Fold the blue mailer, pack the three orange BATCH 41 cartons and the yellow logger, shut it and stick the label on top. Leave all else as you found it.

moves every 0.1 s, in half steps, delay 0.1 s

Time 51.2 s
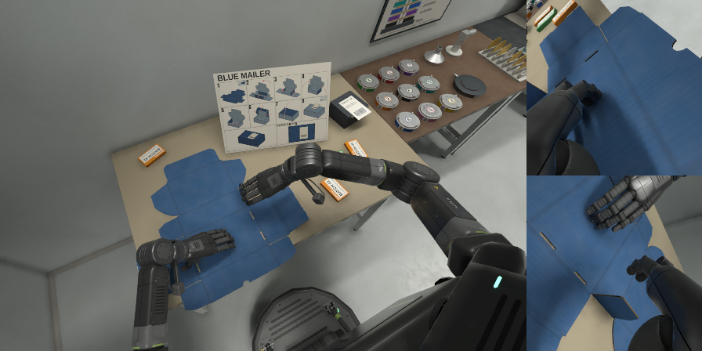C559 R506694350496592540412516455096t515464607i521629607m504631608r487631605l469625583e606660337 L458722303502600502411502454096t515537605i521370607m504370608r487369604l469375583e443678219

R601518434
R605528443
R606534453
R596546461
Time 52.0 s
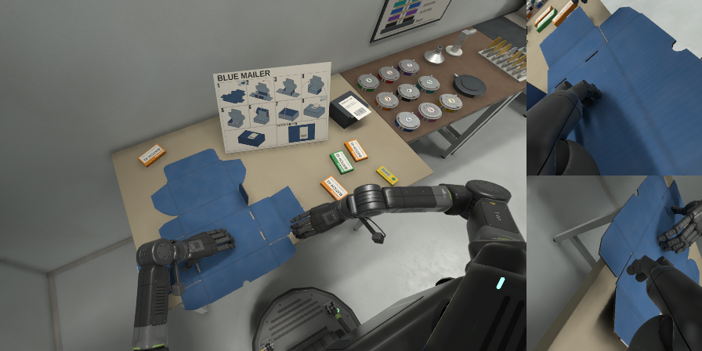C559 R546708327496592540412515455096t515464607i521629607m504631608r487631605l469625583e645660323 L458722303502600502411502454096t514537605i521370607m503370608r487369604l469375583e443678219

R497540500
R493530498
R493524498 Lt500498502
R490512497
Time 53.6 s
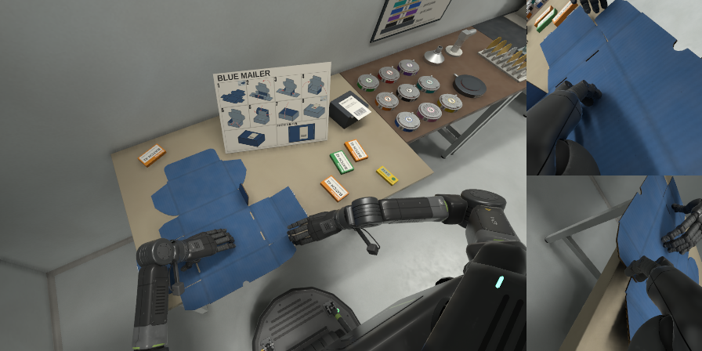C559 R543713323493591541408510461096t515464607i522626610m504631608r487631605l469625583e645666319 L458722303502600502411502454096t515537605i521370607m505370608r487369604l469375583e443678219

R463462463505522514500i499510493
R451468462503514508500i500512492
R441480470i502511493 Lt501498502
R435494475499496493500i503504497e412538518
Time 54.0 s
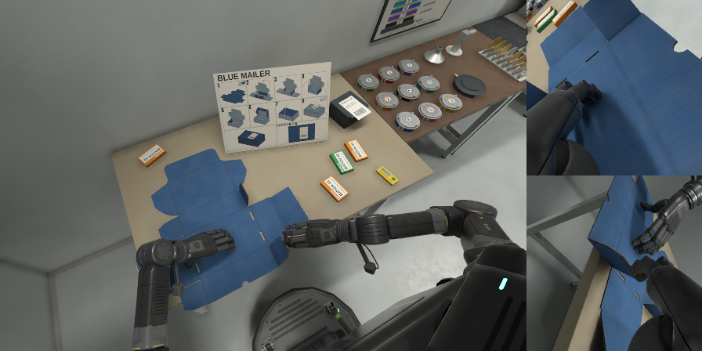C559 R537705316489589545403501474096t515464607i519633605m504631608r487631605l469625583e640673316 L458722303502600502411503455096t514537605i521370607m504370609r487369604l469375583e443678219

R437506481496490488500i503500500e410524524
R440522488496482485500i503497502 Lm500501501
R447536493495478484500i503495504
R460544501495478481500i503492507
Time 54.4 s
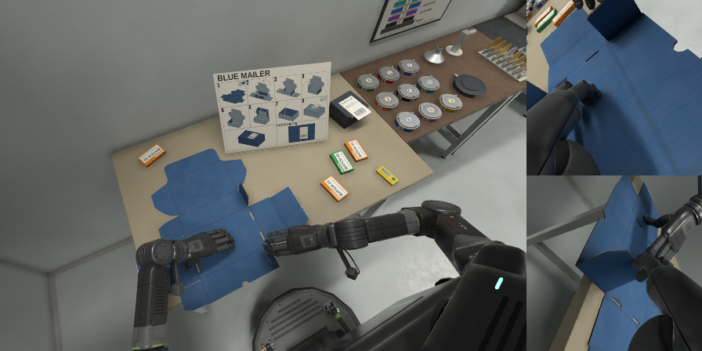C559 R524706312491590543405506468096t515464607i520639599m504631608r487631605l469625583e623679319 L458722303502600502411502455096t515537605i521370607m504370608r487369604l469375583e443678219

R475548504498482481500i504489509
R491546507501486484500i505486511
R501536507503492490500i505484513
R508524507502496493500i505482514 Lm500503502
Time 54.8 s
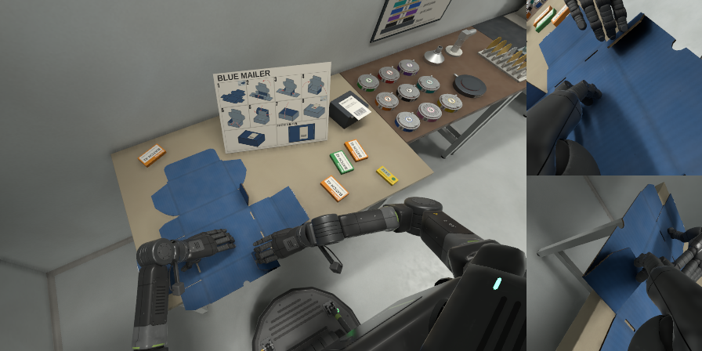C559 R516714311495592540411514456096t515464607i520640598m503630608r487631605l469625583e613680322 L458722303501600501411502455096t516536606i521370607m504368608r487369604l469375583e443678219

R504506505i502489507 L499506498m500503502
R506482505 L499482498
R508452507 L491456495t499499501m501504502
R506420505 L458440485504500505500m500501500
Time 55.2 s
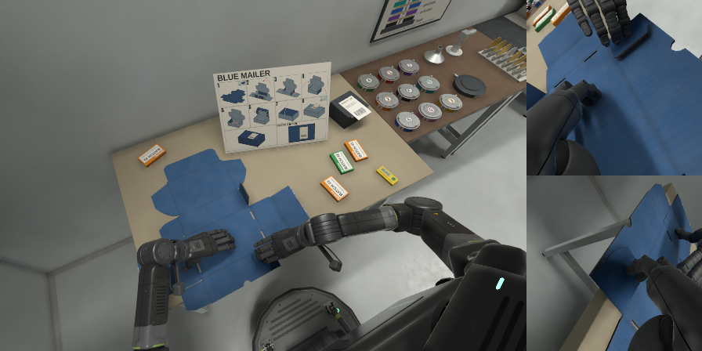C559 R517716312495592539412515455096t515464607i522629607m504631608r487631605l469625583e614679322 L458722303501600501411501455096t516536606i521370607m504369608r487369604l469375583e442677219

R505408506500500500500i500501500 L423446469509502511500t500501500m500499499
R490430510494500505500i498506497 L399460455511502514500t500501499m500498499
R467464516485500509500i497508496 L391474451514502515500t500501499
R440494521474502505500i498506496 L383478451514500517500
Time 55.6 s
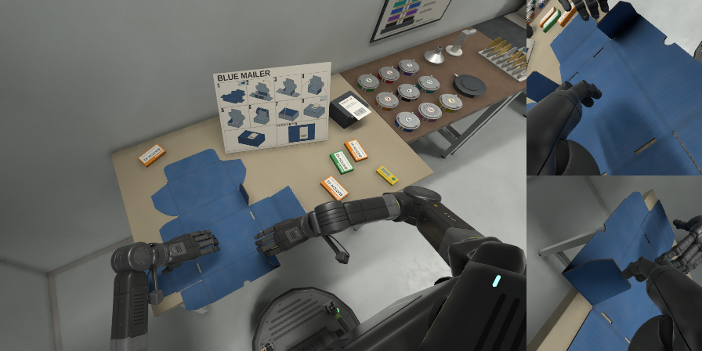C559 R517700313495592539412515455096t515464607i523623611m504631608r487631605l469625583e610674327 L444711297495600506410498455096t515536607i521370607m504371609r487369604l469375583e436670213

R420510524466502499500 L385480453514500517500
R408518526461502495500 L382480453514500517500
R410524524462502494500i500501499 L385480453514502517500
R425540521469502496500 L385480450512502519500
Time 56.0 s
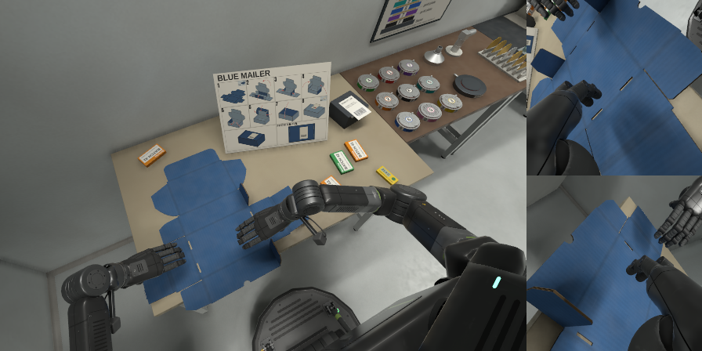C559 R504700317495598521412505453096t515464607i521629607m504631608r487631605l469625583e598674328 L422707289485598515411493455096t515536606i521370607m504370609r487369604l469375583e432662202

R445558515478502497500 L386482452512500519500
R473564508487502500500 L395504453511500514500
R494554502 L410530459509500511500
R503530500 L437546471
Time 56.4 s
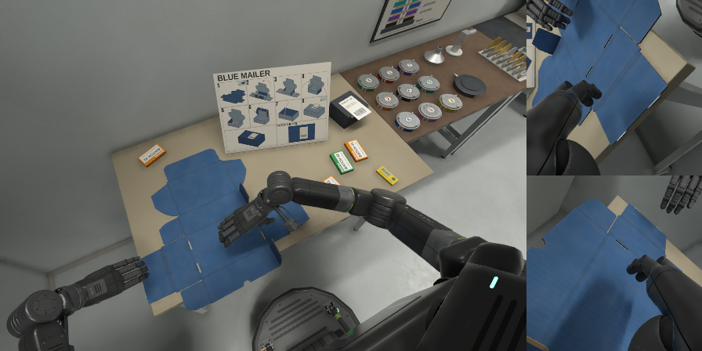C559 R490710320499600500411499454096t515464607i521630607m504631608r487631605l469625583e586675325 L397704279474593524412487455096t515536606i521370607m504370609r487369604l469375583e430657198

R504510499 L464546483
L487530493
L498510497
hold
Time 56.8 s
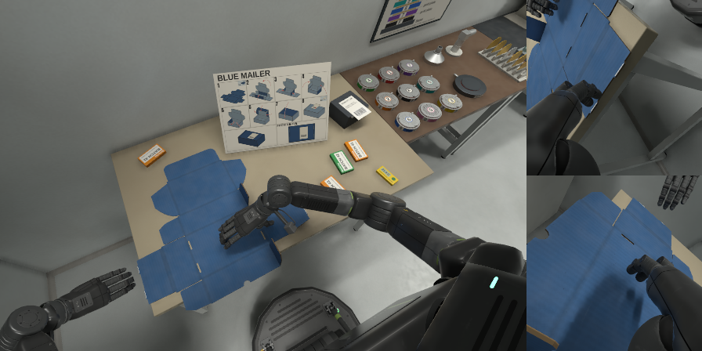C559 R489715320498600499411498454096t515464607i521630607m504631608r487631605l469625583e587677324 L385713274471592527412485455096t515536606i521370607m504370609r487369604l469375583e431659201

L504498499
hold
hold
hold
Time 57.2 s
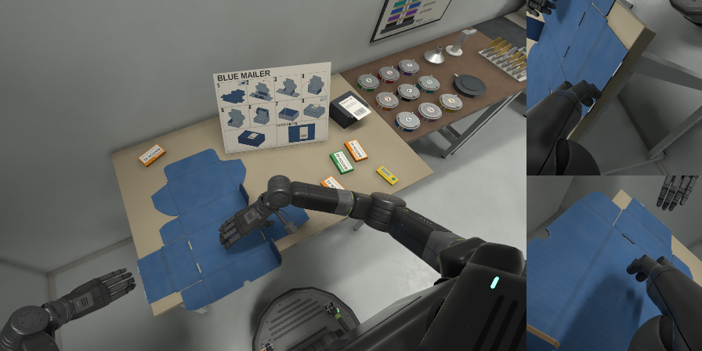C559 R490715320498600499411498454096t515464607i521630607m504631608r487631605l469625583e587677324 L385713274470592526412485455096t515536606i521370607m504370609r487369604l469375583e431659201

R503498500 L503496500
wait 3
R503510500 L507508499
R504520499 L510518500
R504524499 L508522501
R503518500 L506518501
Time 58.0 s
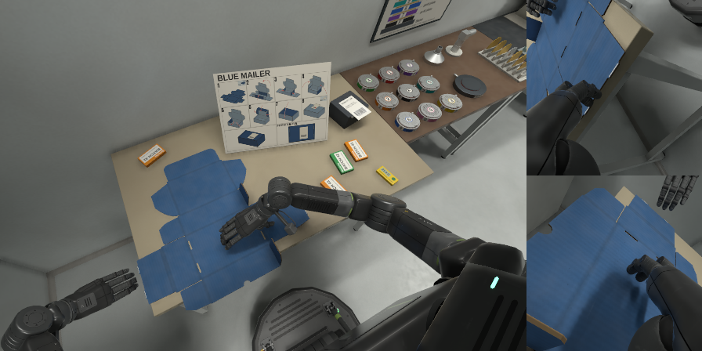C559 R490718320498600499411498454096t515464607i521630607m504631608r487631605l469625583e587677323 L386716274470592526412485455096t515536606i521370607m504370609r487369604l469375583e431660200

R500516500 L506512501
R502514499 L506506501
R502512499 L510500503
R503510500 L514498505
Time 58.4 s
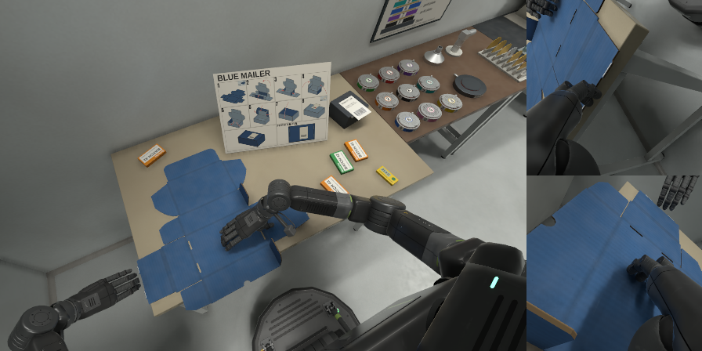C559 R490721320498600499411498454096t515464606i521630607m504631608r487631605l469625583e587679322 L386719274470592526412485455096t515536606i521370607m504370609r487369604l469375583e432662201

L515498506
L513498507
L511496507
L508494504
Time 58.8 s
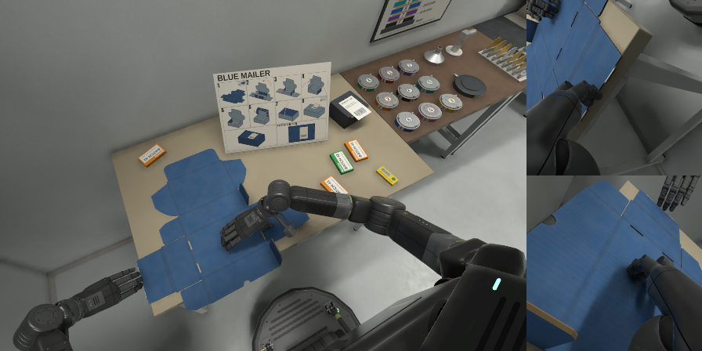C559 R490722320498600500411498454096t515463606i521630607m504631608r487631605l469625583e587679322 L389719275470592526412485455096t515536606i521372609m504370609r487369604l469375583e432662200

Rm500499501 L505488504i500497498
L505482504i500496497m500499499
R504508499t500501501 L505470504502500499500i500496496
Rm500498501 L509462505i499495496
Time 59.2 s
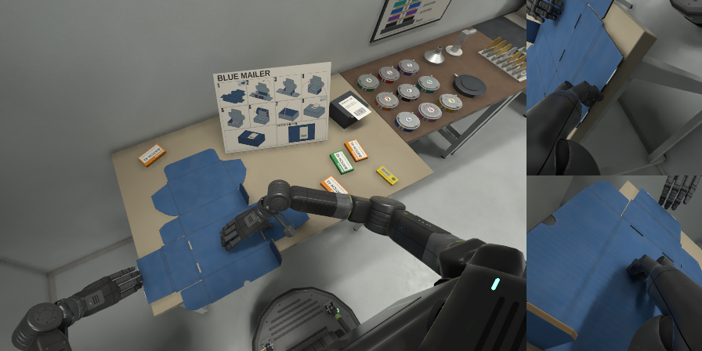C559 R490722320498600500411498454096t515463606i521630607m504631608r487631605l469625583e587679322 L389717275470592526412484455096t515536606i522373609m504370609r487369604l469375583e432662199

L517454509502500496500i499494495
L528450513504500495500i499493495
L538452519504500495500
L546460523502500496500i499491494
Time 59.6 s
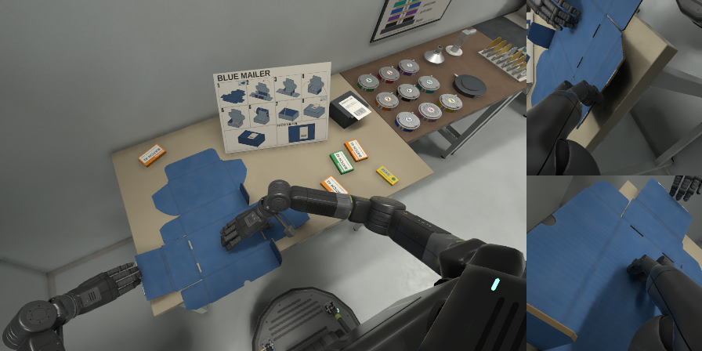C559 R490722320498600500411498454096t515463605i521630607m504631607r487631605l469625583e587679322 L392709277472592528412487454096t515536606i521375609m504370608r487369604l469375583e431659198

Rm501498502 L554470527502500496500i500490493
L551478526500500497500i501491494
L515484509498500501500i502494496
Rt501502502 L470486488496500505500
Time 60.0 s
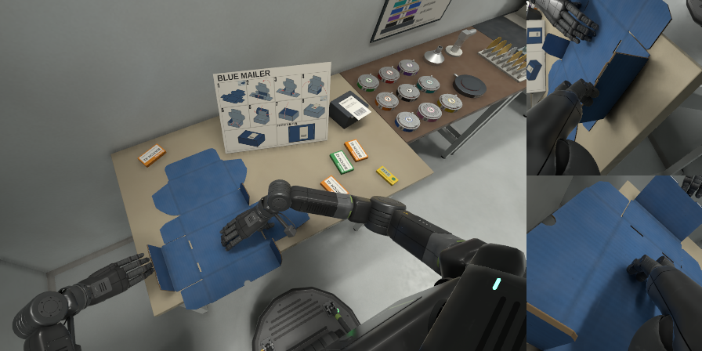C559 R490722320498600500411498455096t515463605i521630607m504631608r487631605l469625583e587679322 L402702282474592529412490454096t515536606i520366604m504370608r487369604l469375583e431658196

L429484477498500507500i501499499
L412484488498500507500i501500500
Rt500502502m501498502 L424492536i500502502
L448502589i500504504
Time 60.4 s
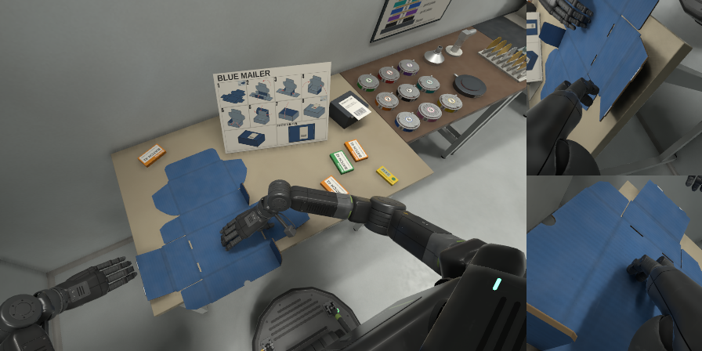C559 R490722320498600500411498455096t515463605i521630607m504631608r487631605l469625583e587679322 L387699279471592527412485454096t515536606i522365603m504370608r487369604l469375583e429656200

L471510619i500504503
L488518621i500503502
Rt500503503 L524536596
L559552566500500503500
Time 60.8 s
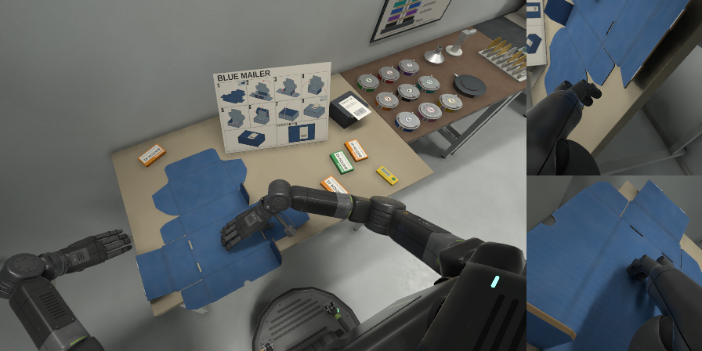C559 R490722320498600500411498455096t516463605i521630607m505631608r487631605l469625583e587679322 L381702301471592527412486455096t515536606i521370607m504370608r487369604l469375583e428655228

Rm500497502 L565554538
Rt499503503m499497502 L551538523
L527520512
L512506506500500500500
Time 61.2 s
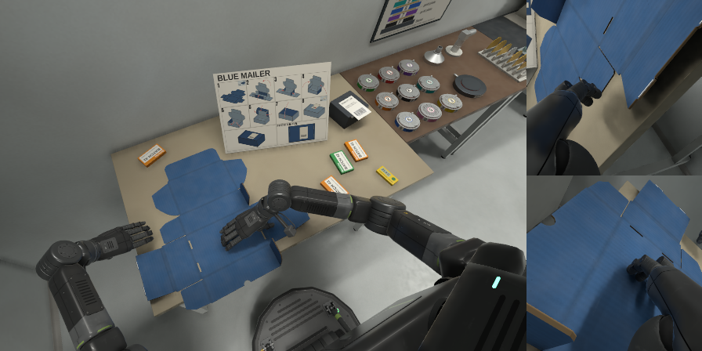C559 R490722320498600500411498454096t515463606i521630607m504631608r487631605l469625583e587679322 L392712309470592527412484455096t515536606i521370607m504370608r487369604l469375583e433662231

hold
hold
hold
L504510502
Rt499504503 L506524505
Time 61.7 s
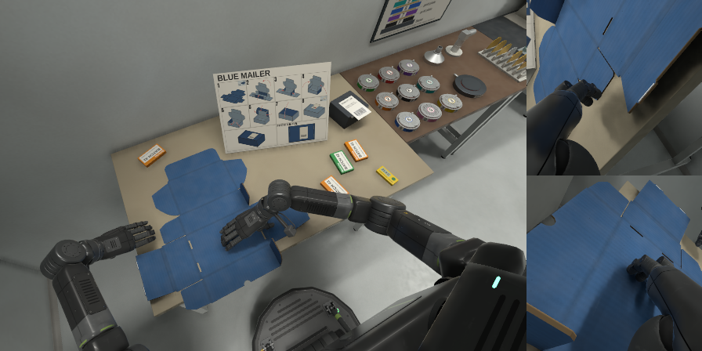C559 R490722320498600500411498454096t515463606i521630607m504631608r487631605l469625583e587679322 L393713309470592527412484455096t515536606i521370607m504370608r487369604l469375583e433663231

L509530505
L508524504
L511512504
Rt499504504 L514502505
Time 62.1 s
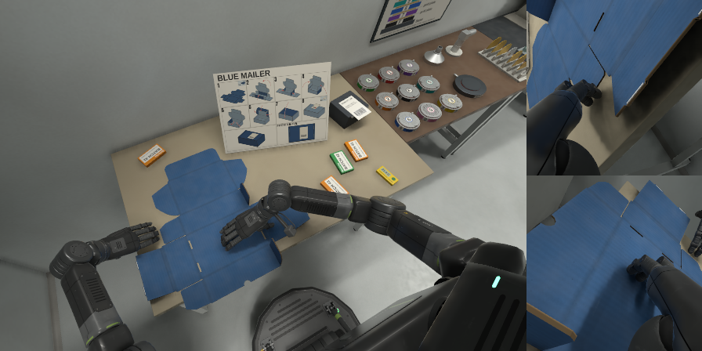C559 R490722320498600500411498454096t515463605i521630607m504631608r487631605l469625583e587679322 L394719311470592527412485455096t515536606i521369606m504370608r487369604l469375583e434664232

L516500508
L515500506
L511498504i500501501
L508496504
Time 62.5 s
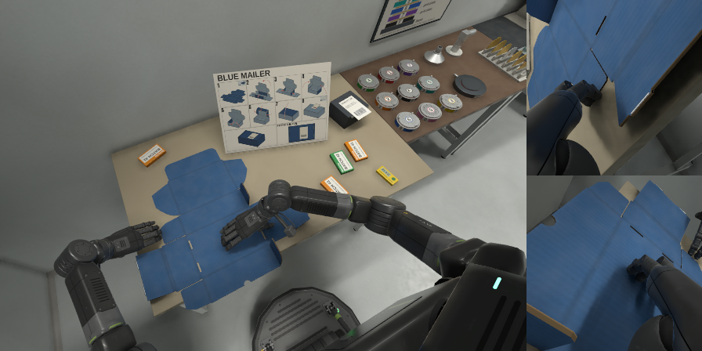C559 R490722320498600500411498455096t515463606i521630607m504631608r487631605l469625583e587679322 L396718312470592527412485455096t515536606i521371608m504370608r487369604l469375583e435665232

L505488504i501498499
L504482502i501497498
L506476498505496496500i500495497
L511474494509490493500i500495496e495502468
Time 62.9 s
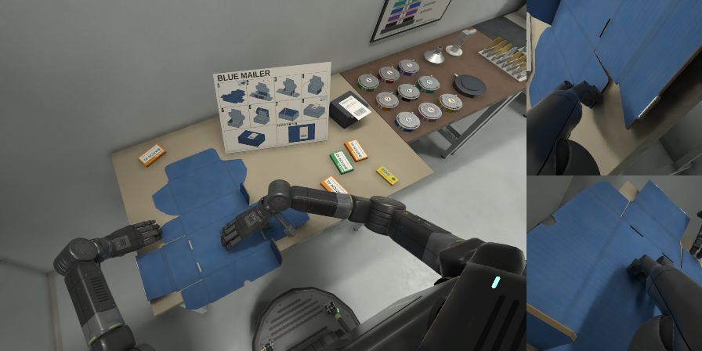C559 R490722320498600500411498455096t515463606i521630607m504631608r487631605l469625583e587679322 L397716312470592527412485455096t515536606i521374609m504370608r487369604l469375583e435665231

L519470492515482493500i500494495e497510447
L531464494518478494500i500493495
L543462497518478496500i500492495
L554462504515478496500i501491494
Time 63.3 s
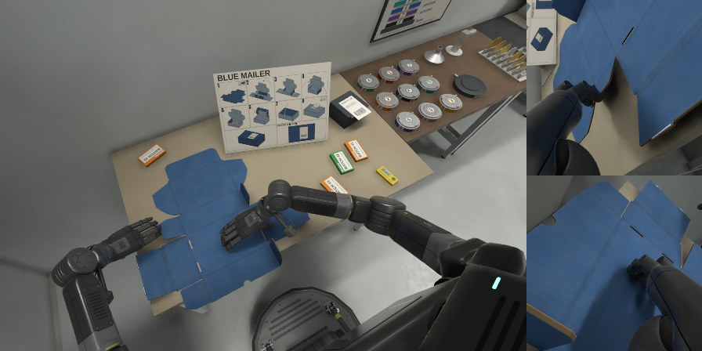C559 R490722320498600500411498455096t515463606i521630607m503630608r487631605l469625583e587679322 L401710311471590533418494442096t515536606i520374609m504370608r487369604l469375583e434667221

L561470516509486498500
Rt499505503m501497502 L562482528i504493495
L560496535494506502500i505497498
Rm502497502 L555508538487512503500i505500500
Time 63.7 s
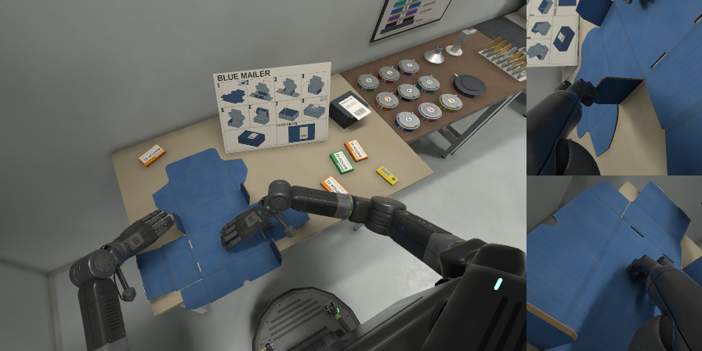C559 R490722320498600500411498455096t515463606i521630607m503631608r487631605l469625583e587679322 L412704314469588535423499436096t515536606i519364602m504370608r487369604l469375583e436670214

Rm502497503 L546522540484518505500i505503503
R503508500499498498500 L538536539483522508500i504505505
L525546532482522509500i504508507
Rt499504503m502496502 L513550523483520511500i504511509
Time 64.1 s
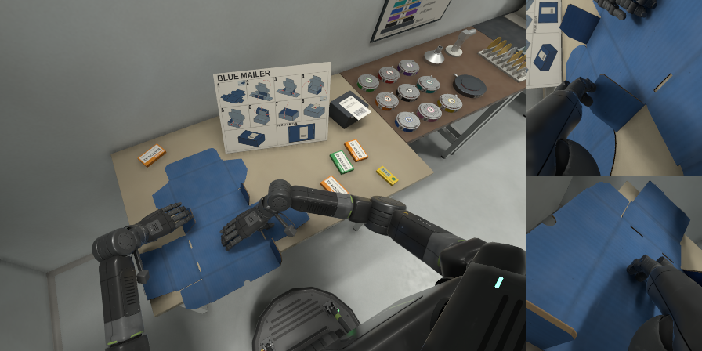C559 R490722320498600499411498454096t515464606i521630607m504631608r487631605l469625583e587678322 L422709323471591530416491447096t515536606i520361599m504370608r487369604l469375583e437671225

Rt500503503 L503542513487514510500i504513510
R504510499m500495502 L495532504493508508500i502515511
Rt502501502 L493520498i501516511
L492504496i500517512
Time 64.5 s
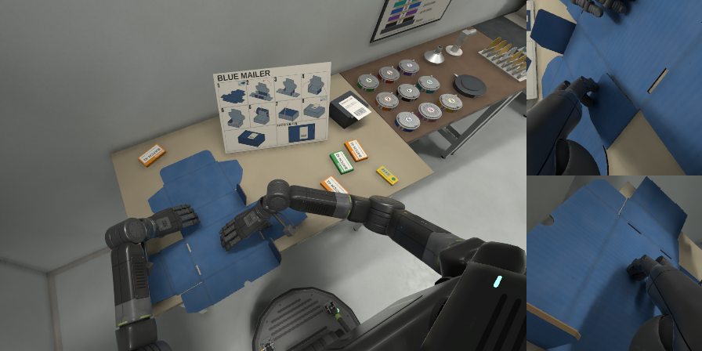C559 R489722320498600500411498454096t512465607i521630607m506631608r487631605l469625583e586678322 L424716326470592527412485455096t515536606i524363601m504371608r487369604l469375583e439671233

Rt504501501m499495502 L489478496i499518512
Rt505501501 L486448495i499519512m500498500
Rt506500501m498496502 L484418495i498519511m500499500
Rt506500500 L487412493i499518510
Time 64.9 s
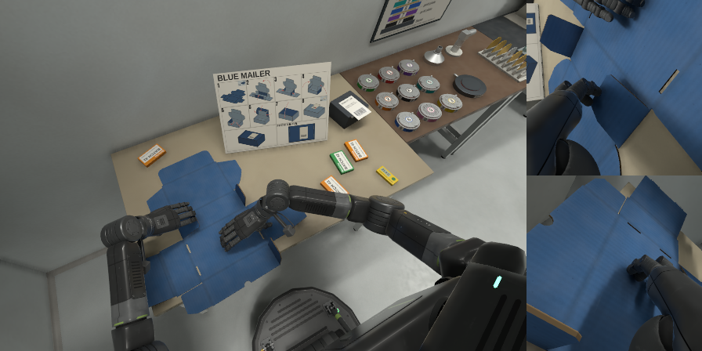C559 R489722320498600500412498453096t512465607i521630607m505630608r487631605l469625583e586678322 L423710325470592527412484455096t515536606i523369606m504369608r487369604l469375583e438670233

Rt506500500 L491440495i499513507m500501500
Rt506500500 L496474498i499505503
L500494500i499490495
Rt506500500m497497501 Li500487493
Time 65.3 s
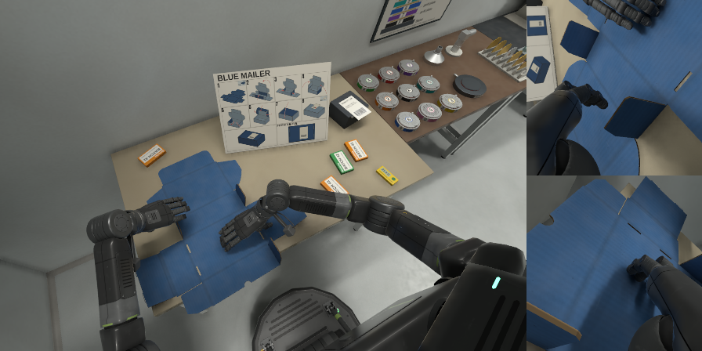C559 R489722320498600500412498453096t514464606i521630607m505630608r487631605l469625583e586678322 L421700324469591526412483455096t515536606i521384615m504370608r487369604l469375583e435665233

Rt506499500m497497502 Li500489493
hold
Li500498499
hold
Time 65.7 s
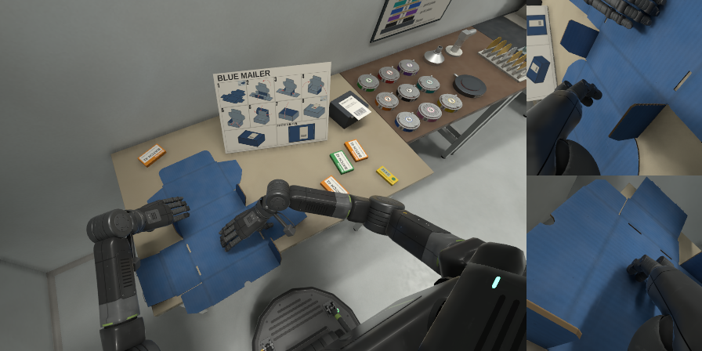C559 R489722320498600499412498453096t516463606i521630607m504630608r487631605l469625583e586678322 L421700324469591526412483455096t515536606i521371607m504370608r487369604l469375583e435665233

Rt504500500 L502496499
Rm497497502 L498486481500498500500
L494472459502494499500
L499468427502492499500
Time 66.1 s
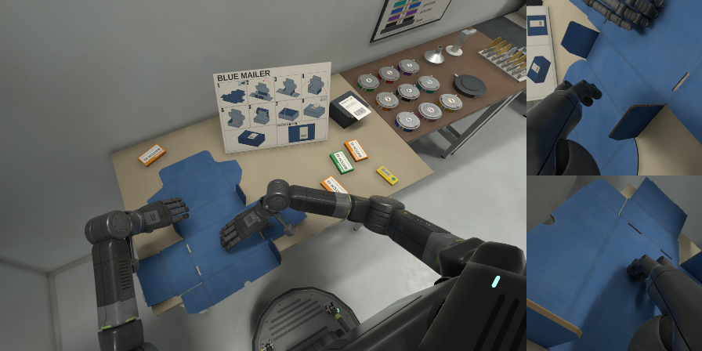C559 R489722320498600499412498453096t516463605i521630607m504630608r487631605l469625583e586678322 L421698322469591526413483454096t515536606i521370607m504370608r487369604l469375583e435665232

Rm498498502 L510474399502494499500
L518486380499496498500
Rt503501500 L521494374499498498500
L518502387
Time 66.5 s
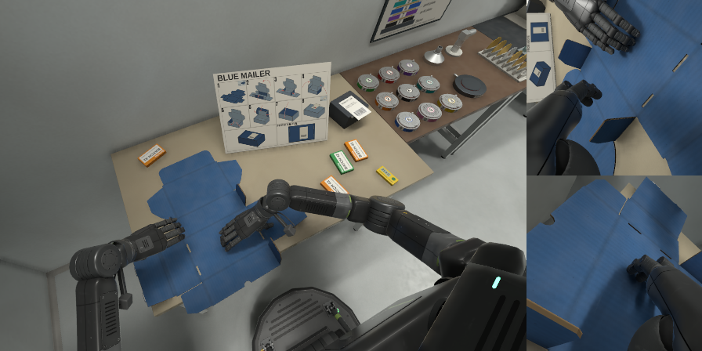C559 R489722320498600499412498453096t516463605i521630607m503630608r487631605l469625583e586678322 L422694301468591525415484450096t515536606i521370607m504370608r487369604l469375583e432663211

L508508400e497440386
Rt502500500 L503512409e503436399
Rm499497502 L495518412e522472414
L491524413e547528430
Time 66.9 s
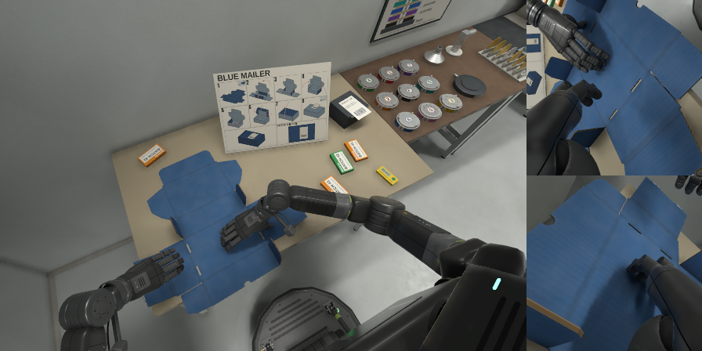C559 R489722320498600499412498453096t516463605i521630607m503631608r487631605l469625583e586678322 L424696282469591525415485450096t515536606i521370607m504370608r487369604l469375583e432652186

Rm500497502 L486534410e561552435
Rt502500500 L482548408
L483560419
L489564450
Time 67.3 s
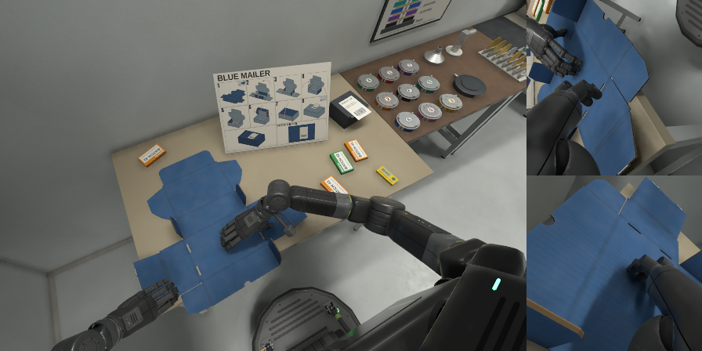C559 R489722320498600499412498453096t515463605i521630607m503631608r487631605l469625583e587679322 L421704262469591526414485450096t515536606i521370607m504370608r487369604l469375583e443659173

Rt502500500 L497556480
L502546496
Rm501497502 L504536502
L506528505
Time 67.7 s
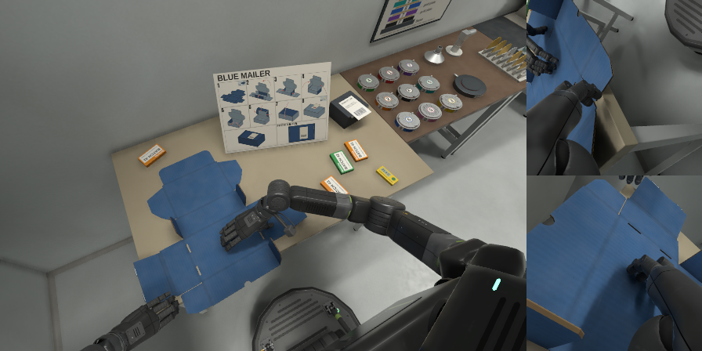C559 R489722320498600499412498453096t515463605i521630607m503631608r487631605l469625583e587679322 L420714257469592525415485450096t515536606i521370607m504370608r487369604l469375583e448663169

L509520505
Rt501500500 L511510507
L512502509
L515498509
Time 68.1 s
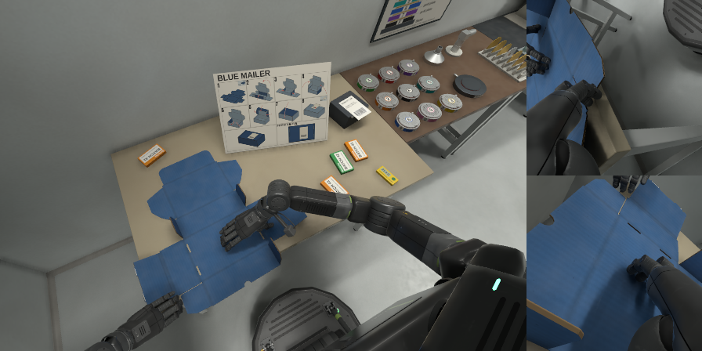C559 R489722320498600499411498454096t515463605i521630607m504631608r487631605l469625583e587679322 L421719258469592525415484450096t515536606i521370607m504370608r487369604l469375583e449665170

L513498507
L509496505
L506492505i500498498
L505486504i500496497
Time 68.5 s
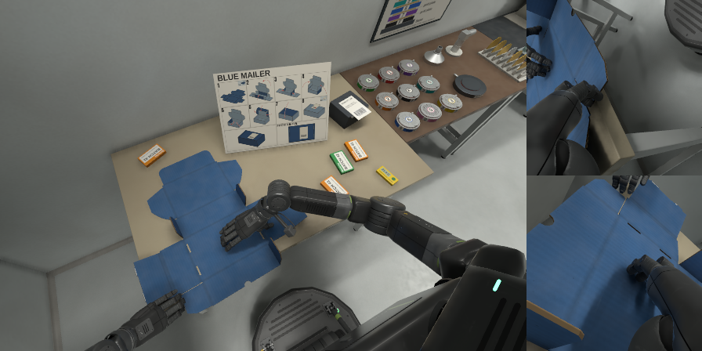C559 R489722320498600499411498454096t515463605i521630607m504630608r487631605l469625583e587679322 L423718259469592525415485450096t515536606i521373609m504370608r487369604l469375583e449665170

Rm501497501 L506480501502498499500
L509476498506494495500i499494496
L515474496512488493500
L524468494517480492500i499494496
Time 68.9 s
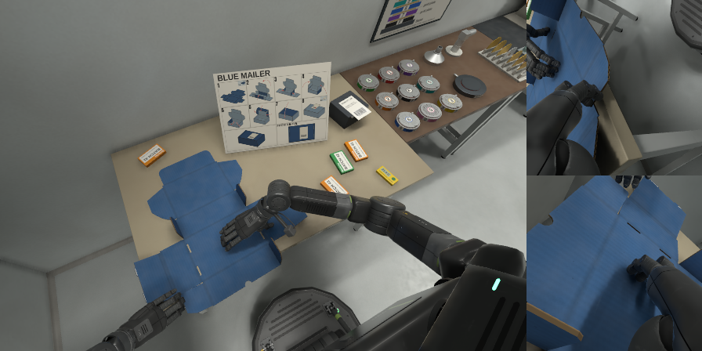C559 R489722320498600499411498454096t515463605i521630607m504630608r487631605l469625583e587679322 L424714259470591527416487448096t515536606i522373608m504370608r487369604l469375583e450665169

Rm500498502 L534464499518476494500
Rt501501500 L545462503516476498500i499493495
R501500502500500500500 L500498503500500500500
Li500493495
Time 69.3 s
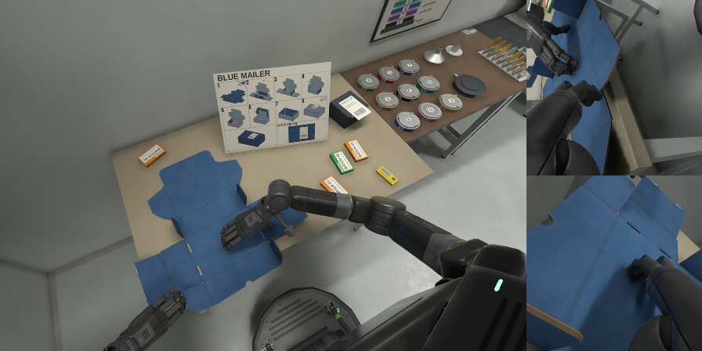C559 R490722320498600499411498454096t515463605i521630607m504630608r487631605l469625583e587679322 L427711258470590531420493441096t515536606i520372608m504370608r487369604l469375583e456667165

L501498502i500494496
hold
Rm500500501
hold
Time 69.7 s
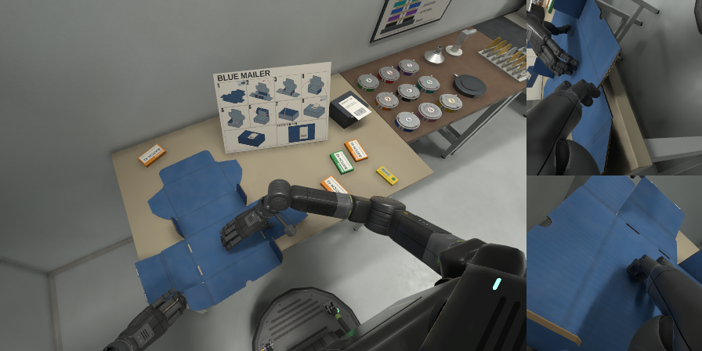C559 R490722320498600499411498454096t515463605i521630607m504629609r487631605l469625583e587679322 L426711258470590531420494441096t515536606i520368606m504370608r487369604l469375583e456667165

Li500498498e487476493
R500502500t502500499m500501500 Li500498499e471448485
Li501499499e463434485
Le466434489
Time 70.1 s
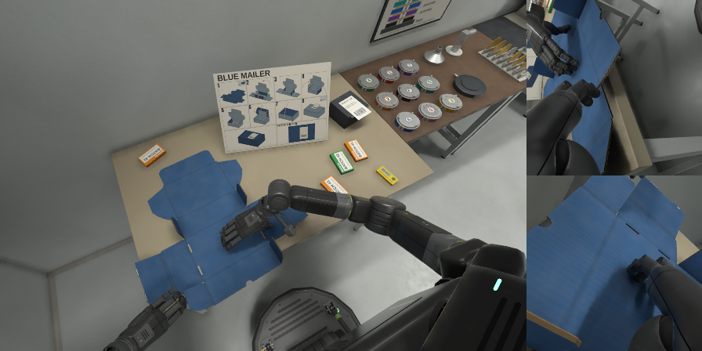C559 R490722320497600499411498454096t515463605i521630607m504629609r487631605l469625583e587679322 L427711258470590531420494441096t515536606i520368606m504370608r487369604l469375583e453662163

Rt501499499m499501500 Li501499499e467436493
hold
L501498502
Rm500500499 Li500499499
